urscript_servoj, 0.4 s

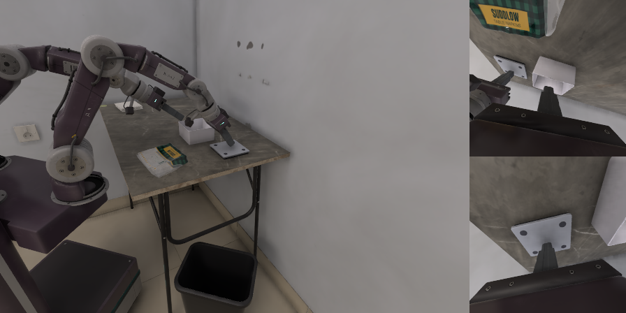R joints 47 19 100 2 27 -4, 412 -554 797, 40 -40 -83, 70 71 0, 0. L joints -59 34 71 -19 25 30, 425 -342 867, 52 -58 -63, 70 71 -8, 0. Torso joints 380. Camera -386 -733 1184, 86 17 -48, 23 -97 6
servoj([0.8141, 0.3281, 1.7467, 0.0392, 0.4701, -0.0626]) # right
rq_move(255) # right
servoj([-1.0232, 0.5963, 1.2381, -0.3334, 0.4407, 0.5208]) # left
rq_move(255) # left
set_torso([0.380])

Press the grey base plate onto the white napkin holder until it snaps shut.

servoj([0.8127, 0.3388, 1.7586, 0.0391, 0.4477, -0.0618]) # right
